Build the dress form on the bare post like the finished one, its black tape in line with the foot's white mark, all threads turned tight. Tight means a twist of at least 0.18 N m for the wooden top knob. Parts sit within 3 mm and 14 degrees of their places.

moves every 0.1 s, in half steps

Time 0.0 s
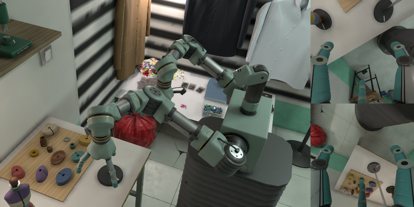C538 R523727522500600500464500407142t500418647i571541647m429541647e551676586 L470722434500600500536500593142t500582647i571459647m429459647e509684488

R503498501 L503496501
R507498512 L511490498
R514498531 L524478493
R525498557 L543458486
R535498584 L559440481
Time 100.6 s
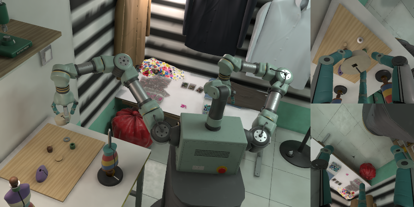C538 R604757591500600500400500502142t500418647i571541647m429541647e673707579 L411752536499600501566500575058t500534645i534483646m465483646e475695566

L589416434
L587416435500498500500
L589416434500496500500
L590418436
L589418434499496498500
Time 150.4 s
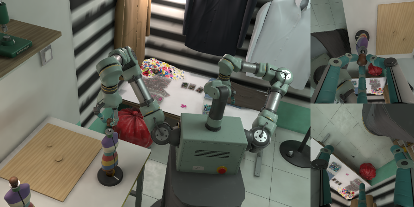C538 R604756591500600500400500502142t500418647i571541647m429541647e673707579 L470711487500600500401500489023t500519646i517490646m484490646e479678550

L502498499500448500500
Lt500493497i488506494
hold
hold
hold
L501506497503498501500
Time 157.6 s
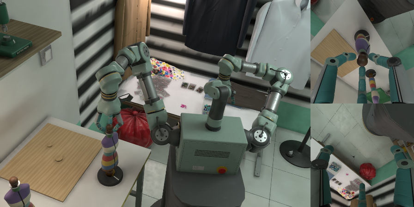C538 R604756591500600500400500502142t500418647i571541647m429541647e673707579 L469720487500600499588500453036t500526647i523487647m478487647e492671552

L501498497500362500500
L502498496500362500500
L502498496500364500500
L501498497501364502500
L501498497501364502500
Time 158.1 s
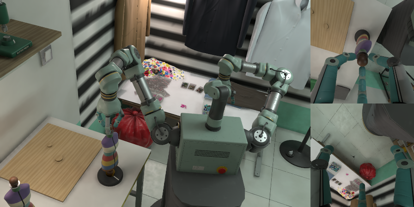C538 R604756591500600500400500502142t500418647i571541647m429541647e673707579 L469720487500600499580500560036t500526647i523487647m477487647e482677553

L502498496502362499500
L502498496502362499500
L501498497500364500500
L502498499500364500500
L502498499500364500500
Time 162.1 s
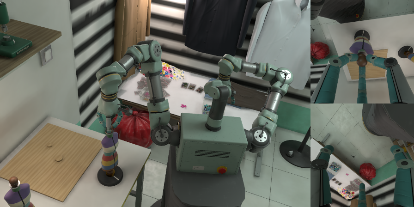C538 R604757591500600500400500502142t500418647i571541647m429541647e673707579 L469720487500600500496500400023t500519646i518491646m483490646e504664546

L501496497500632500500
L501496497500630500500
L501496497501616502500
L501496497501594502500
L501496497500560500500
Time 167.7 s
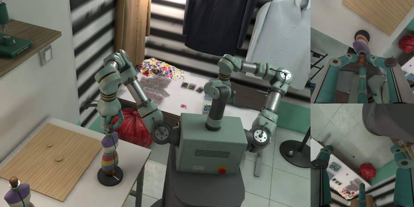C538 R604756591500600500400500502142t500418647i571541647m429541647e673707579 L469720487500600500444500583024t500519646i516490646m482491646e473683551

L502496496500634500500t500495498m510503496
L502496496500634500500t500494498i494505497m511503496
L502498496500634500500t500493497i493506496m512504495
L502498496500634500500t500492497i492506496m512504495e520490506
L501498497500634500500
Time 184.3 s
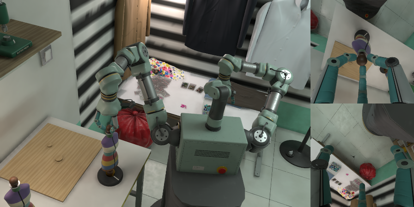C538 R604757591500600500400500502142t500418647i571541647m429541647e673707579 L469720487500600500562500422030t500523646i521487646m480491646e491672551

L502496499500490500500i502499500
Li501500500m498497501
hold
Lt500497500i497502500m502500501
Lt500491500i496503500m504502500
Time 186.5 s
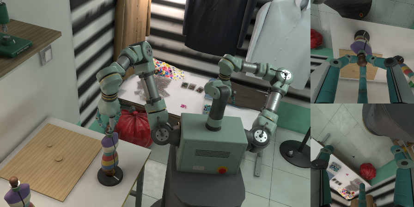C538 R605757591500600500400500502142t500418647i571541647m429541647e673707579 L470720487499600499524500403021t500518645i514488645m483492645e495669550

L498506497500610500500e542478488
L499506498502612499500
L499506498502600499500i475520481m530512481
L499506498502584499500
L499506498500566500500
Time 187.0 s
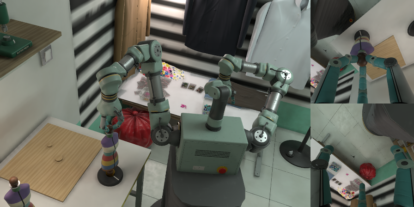C538 R605757591500600500400500502142t500418647i571541647m429541647e673707579 L469721487499600500453500412021t500518645i514488645m483492645e504664546

L499506498500554500500m531511480
L501506497500534500500i476521480
hold
hold
Li476521481m531510480
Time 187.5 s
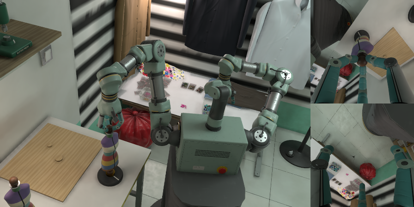C538 R605757591500600500400500502142t500418647i571541647m429541647e673707579 L469721487499600500438499422021t500518645i514489645m483492645e508662544

L501506497502502499500
Lt500484492i480515487m525508486
L501506497502500499500t500494498i493506497m509503497
L499504498499496498500t500501500i501500500m499500500
L499502498499490498500t500502500i502499500m499499500
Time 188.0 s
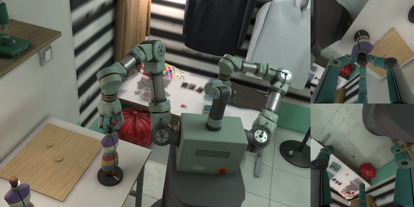C538 R605757591500600500400500502142t500418647i571541647m429541647e673707579 L469720487499600500439500421024t500519645i515487646m481491646e508662544

L499500498500484500500t500503500i503499500m498499500
L501496497502476499500t500503500m498499500
L501494497502466499500i502499500m498499500
L501494497500456500500
L501496497500448500500t500501500m499499500
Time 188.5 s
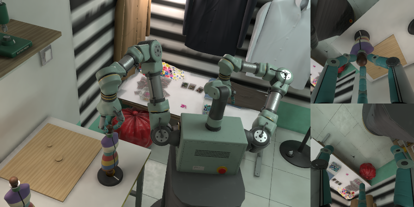C538 R604756591500600500400500502142t500418647i571541647m429541647e673707579 L469720487500600500459500409030t500523645i519486646m479490646e505664546

L502496499500450500500t500502500i503500500m499498500
L502498499500458500500t500503501i503500501m498498501
L501498497500472500500t500503501i503501501m499498501
Lm499498501
hold
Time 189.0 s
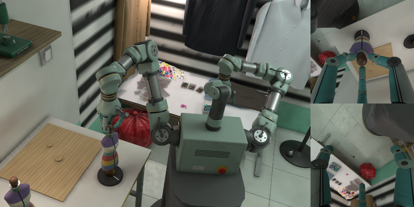C538 R604756591500600500400500502142t500418647i571541647m429541647e673707579 L469720487500600500482500402035t500526646i522487647m478488647e501666548

Lt500497500i497502500m504502500
Lt500496500i496503500
Lt500496500i496503500m505503500
Lt500496500i496503500m505503500
Lt500496500i496503500
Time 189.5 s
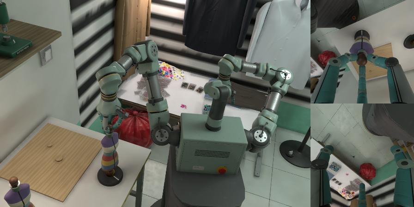C538 R604757591500600500400500502142t500418647i571541647m429541647e673707579 L469720487500600500482500402027t500521646i519489647m482490647e501666548

Lt500496501i500500499m501500500
Lt500495497i491505495m509505495
Lt500486493i479511488m520512488
Lt500481488i473516482m527516481
L501500497t500480489i472516482m528516481
L501504497t500479488i471516480m529516479
L501506497t500479488i470516479
L501508497500502500500m529517479
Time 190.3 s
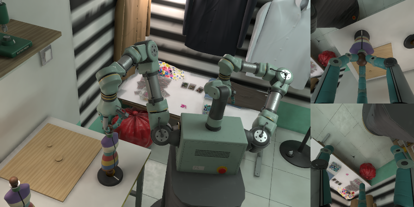C538 R604757591500600500400500502142t500418647i571541647m429541647e673707579 L469720487499600500482500402021t500518645i517491646m484491646e501666548

L501508497500514500500
L501508497500528500500
L501506497500544500500
L501506497502558499500
L501506497502572499500i473519480m531514479
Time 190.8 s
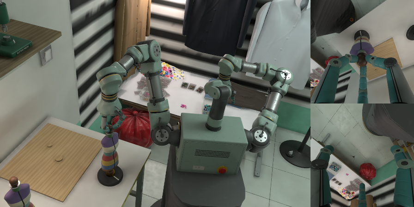C538 R605757591500600500400500502142t500418647i571541647m429541647e673707579 L469720487499600500465499406021t500517645i515489645m483493646e504664546

L499506498502582499500i475520481m533512479
L497506499500574500500i477522482m535510479
L497506499500558500500
L499506498500534500500m535509478
Li478523481m536508478
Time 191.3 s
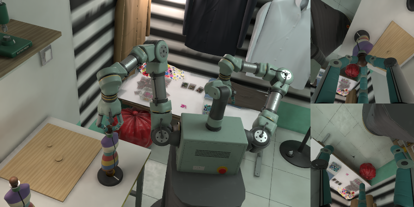C538 R605757591500600500400500502142t500418647i571541647m429541647e673707579 L469721486499600501423500436021t500517645i513488645m481495646e511661542

hold
hold
Lt500484492i481515487m528510484
Lt500494498i494507497m510502497
Lt500501500i501500500m500499500
Lt500502500i502499500m499499500
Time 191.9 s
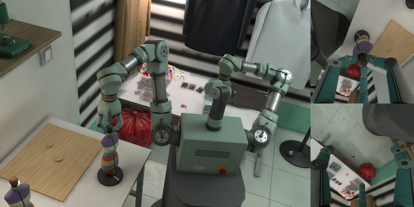C538 R605757591500600500400500502142t500418647i571541647m429541647e673707579 L469721486499600501422500438024t500519645i514487645m479494646e511661541

Lt500503500i503499500m498498500
Lt500504500i503499500m497498500
Lt500508501i508498501m495494500
Li509499501m496494500
L502498499i507500501m498494500
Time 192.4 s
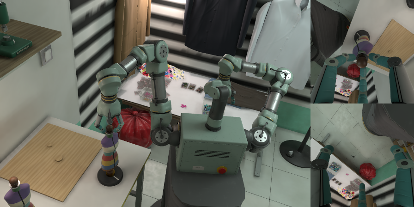C538 R604756591500600500400500502142t500418647i571541647m429541647e673707579 L469722486500600501422500438037t500526646i521485646m475489646e511661542

hold
Lt500501500
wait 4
L501500497
hold
hold
hold
L501498497500498500500t500498500i499501500m502501500
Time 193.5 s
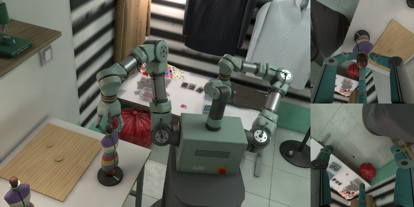C538 R604757591500600500400500502142t500418647i571541647m429541647e673707579 L469722487500600501421500438041t500528646i524485647m475486646e511661542

L501496497500496500500t500495499i494504498m507503498
L501494497500490500500t500498500i499501500m502501500
L502492499500484500500t500495498i492505497m508504497
L502492499500474500500t500501501i502499501m498499501
L501492497500464500500i502499501m498499501
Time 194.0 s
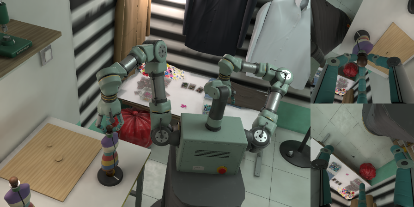C538 R604756591500600500400500502142t500418647i571541647m429541647e673707579 L469721487499600500427500431029t500524645i519489645m481489645e510661543

L501492497500442500500
L501496497500422500500
L501498497500418500500
L501498497500430500500
L501498497500456500500
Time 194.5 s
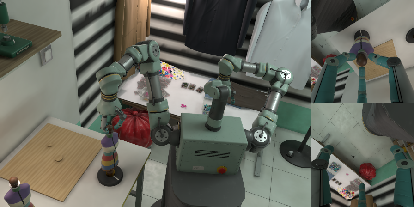C538 R604757591500600500400500502142t500418647i571541647m429541647e673707579 L469720487499600500474500403036t500526647i523487647m477487646e503665547

hold
hold
Lt500496500i497502500m503502500
L502498499t500495500i496502500m504502500
Lt500495500i496503500m504502500
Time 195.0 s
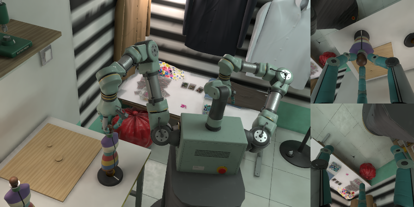C538 R604756591500600500400500502142t500418647i571541647m429541647e673707579 L469720487499600500479500402030t500522647i520488647m480488646e501666548

Lt500495500i496503500m504502500
Lt500495500i496503500m504502500
Li499500500m504502500
Lt500493497i491505496m508505496
Lt500487493i483510490m515509491
Lt500487493i482511490m516510490
L501500497t500488494i484509491m514509492
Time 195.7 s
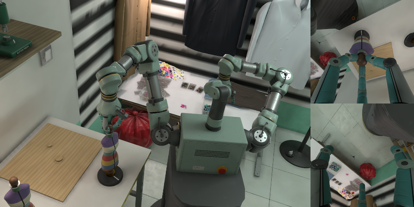C538 R604757591500600500400500502142t500418647i571541647m429541647e673707579 L469720487499600500479500402022t500518646i517490646m484490646e501666548

L501504497t500488494i483509491m515509492
L501506497t500487493i482510490m516510491
L501508497502502499500t500485492i480511488m518511489
L501508497502512499500t500482491i477513486m521513487
L501508497502526499500t500479488i473515482m526515482
L501506497500544500500t500477487i471517480m528516480
L501506497500558500500m529515480
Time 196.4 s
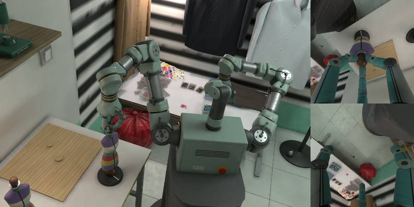C538 R605757591500600500400500502142t500418647i571541647m429541647e673707579 L469721487499600500466500406021t500517645i515489645m483492645e503665547

L499506498500574500500i473519480
L499506498502582499500i475520481m531512480
L499506498502574499500i477522481m532510480e530486484
L497506499500558500500i480524482m534507480
L498506501500534500500
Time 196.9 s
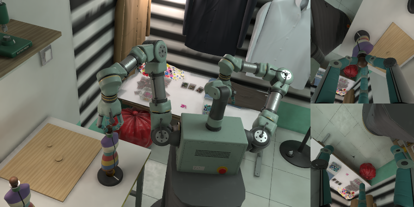C538 R605756591500600500400500502142t500418647i571541647m429541647e673707579 L470721486499600501427500432021t500517645i511486645m480496645e510661543

Li481526482m535506480
Lm536505480
Li482527481m536504479
hold
L500506500502500499500t499477487i482528481m536504479
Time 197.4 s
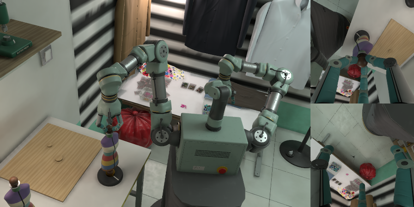C538 R605757591500600500400500502142t500418647i571541647m429541647e673707579 L469721486499600500420499440021t500517645i512487645m481495645e511661542

L500506500502484499500
L499506498502468499500t499477487i481528481m536503479
L499506498499470498500
Lt499483491i481520485m528507484
Lt500494498i493507497m509503497
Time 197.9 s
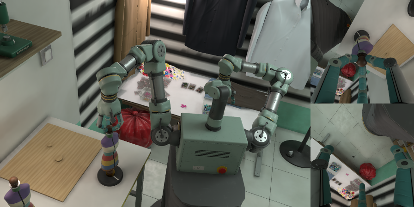C538 R604757591500600500400500502142t500418647i571541647m429541647e673707579 L469721487499600500430499428021t500517645i516489645m483492645e508662544

Lt500501500i498499500m498501500
Lt500502500i500498500m497500500
Lt500503500i501498500m497499500
Lt500504500i502498500m497499500
Lt500508500i507498500m494495501
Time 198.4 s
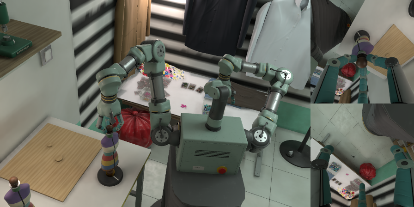C538 R604756591500600500400500502142t500418647i571541647m429541647e673707579 L469722487500600500431500428027t500521646i517486646m479492645e508662544

Li508499501m496495501
Lt500505501
Lm499497501
hold
hold
L502486499
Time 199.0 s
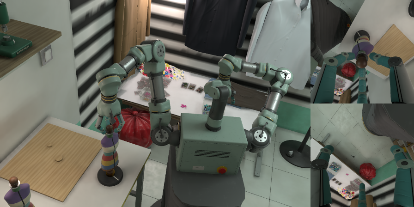C538 R604756591500600500400500502142t500418647i571541647m429541647e673707579 L469722487500600500431500428042t500529647i525485647m475486647e508662544

L503472498t500504500i503498500m497498500
L505450497500494500500t500512500i511494500m490494500
L510436494500488500500t500520500i518490500m483490500
L534430486500480500500t500520500i518490500m482489500
L561436477503472501500
